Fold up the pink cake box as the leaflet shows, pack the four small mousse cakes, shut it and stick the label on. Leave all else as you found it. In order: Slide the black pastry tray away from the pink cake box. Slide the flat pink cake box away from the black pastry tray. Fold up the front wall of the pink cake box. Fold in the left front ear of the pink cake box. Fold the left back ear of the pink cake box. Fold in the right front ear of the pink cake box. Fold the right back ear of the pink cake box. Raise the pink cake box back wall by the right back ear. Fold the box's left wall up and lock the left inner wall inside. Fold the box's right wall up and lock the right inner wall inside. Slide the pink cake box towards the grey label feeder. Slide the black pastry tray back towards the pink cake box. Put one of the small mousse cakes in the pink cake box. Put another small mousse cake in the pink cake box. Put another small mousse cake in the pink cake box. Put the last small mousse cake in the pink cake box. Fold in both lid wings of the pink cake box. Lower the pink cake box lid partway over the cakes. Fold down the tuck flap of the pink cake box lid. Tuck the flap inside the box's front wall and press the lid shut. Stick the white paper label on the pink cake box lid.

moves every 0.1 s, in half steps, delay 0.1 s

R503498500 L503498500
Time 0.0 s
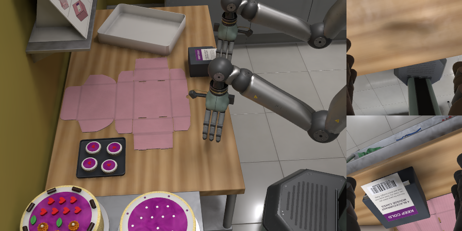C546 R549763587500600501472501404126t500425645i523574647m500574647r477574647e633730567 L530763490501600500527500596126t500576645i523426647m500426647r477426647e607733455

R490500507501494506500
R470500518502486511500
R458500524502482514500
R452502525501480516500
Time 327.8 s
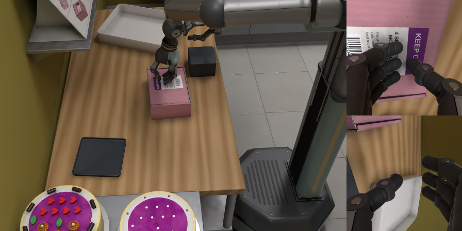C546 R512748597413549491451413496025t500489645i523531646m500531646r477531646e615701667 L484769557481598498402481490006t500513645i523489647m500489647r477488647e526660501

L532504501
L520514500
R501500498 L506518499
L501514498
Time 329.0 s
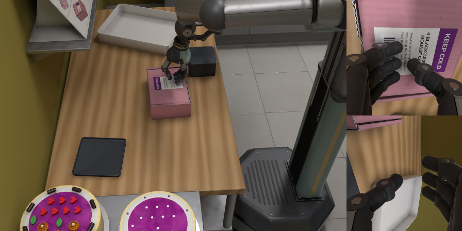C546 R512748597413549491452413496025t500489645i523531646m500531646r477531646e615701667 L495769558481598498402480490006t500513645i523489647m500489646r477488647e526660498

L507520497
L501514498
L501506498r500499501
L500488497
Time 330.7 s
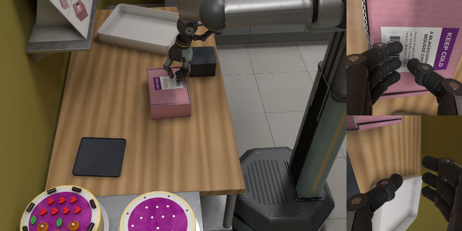C546 R512748597413549491452413496025t500489645i523531646m500531646r477531646e615701667 L496767558481598498402481490007t500513645i523489647m500488647r477488647e525659497

Rt500482500i500497500m500496500r500497500 L490462456t500507500i500493500m500493500r500493500
Rt500481500i500501500m500501500r500501500 L484456437t500510500i500490500m500491500r500490500e489460443
Rt500484500i500507500m500507500r500507500 L482458425t500511500i500489500m500489500r500489500
Rt500486500i500510500m500510500r500510500 L480458422t500512500i500488500m500488500r500488500
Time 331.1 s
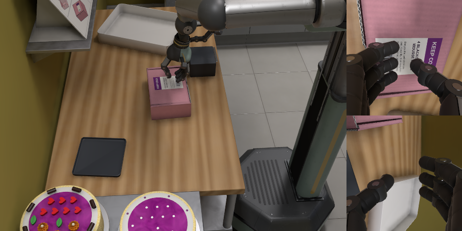C546 R512748597413549491452413496036t500475645i523528646m500528646r477528646e615701667 L493761550480598498402480490018t500518645i523483647m500483647r477483647e524653489

L480458422t500512500i500488500m500488500r500488500
L482458423t500513500i500488500m500488500r500488500
L482458423t500511500i500490500m500490500r500490500
L479460423
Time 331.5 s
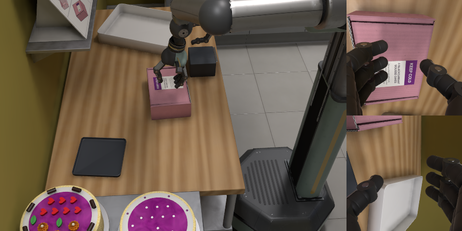C546 R512748597413549491452413496056t500463645i523537646m500536647r477537646e615701667 L489753535480598499402480490042t500530645i523470647m500471647r477470647e524646473

L483464428
L490476453
L499490484
hold
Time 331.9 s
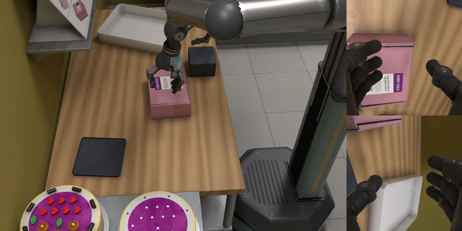C546 R512748597413549491452413496059t500461645i523538646m500537646r477538646e615701668 L485745519480598499402480491058t500539645i523463647m500463647r477463647e526641461

hold
hold
hold
hold
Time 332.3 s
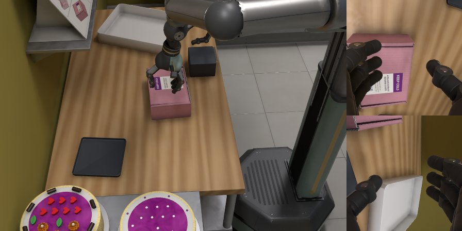C546 R512748598413549491452413496059t500461645i523538646m500537646r477538646e615701667 L485745519481598498402480491058t500539645i523463647m500463647r477463647e526640461

R504496498
R504496498
hold
hold
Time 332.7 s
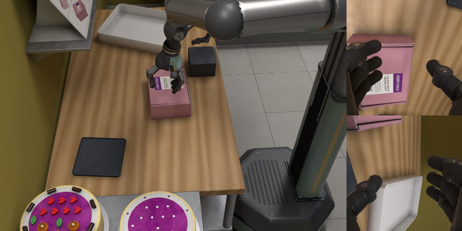C546 R513748597413549491452413496059t500461645i523538646m500537646r477538646e615701668 L485745519481598498402480491058t500539645i523463647m500463647r477463647e526640461

hold
hold
hold
hold
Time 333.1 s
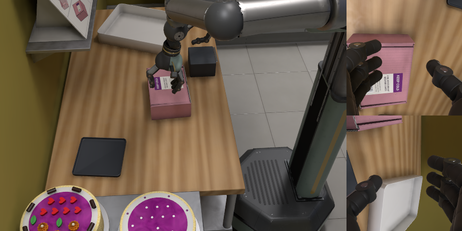C546 R513748597413549491452413496059t500461645i523538646m500537646r477538646e615701668 L485745519481598498402480491058t500539645i523463647m500463647r477463647e526640461

hold
hold
hold
hold
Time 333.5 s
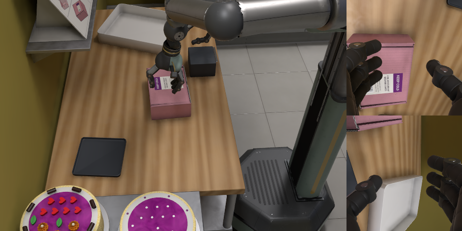C546 R513748597413549491452413496059t500461645i523538646m500537646r477538646e615701668 L485745519481598498402480491058t500539645i523463647m500463647r477463647e526640461

done
